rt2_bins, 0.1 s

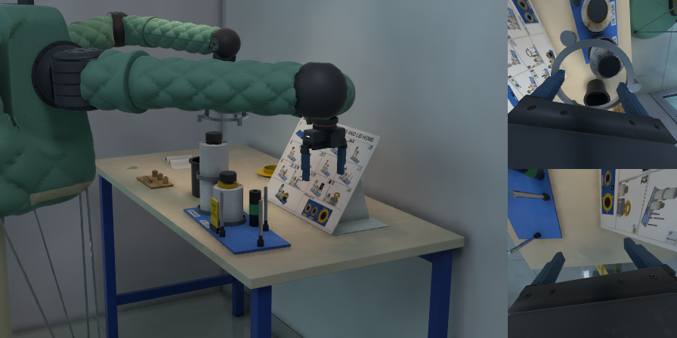R 702 -376 181, 0 0 -100, 100 -7 0, 110. L 640 -26 297, 0 1 -100, -76 65 1, 96. Base. Camera -720 -1828 697, 61 75 -24, 78 -63 0

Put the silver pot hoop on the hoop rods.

0 128 128 128 128 128 128 1 120 110 129 129 128 125 25 128 128 128
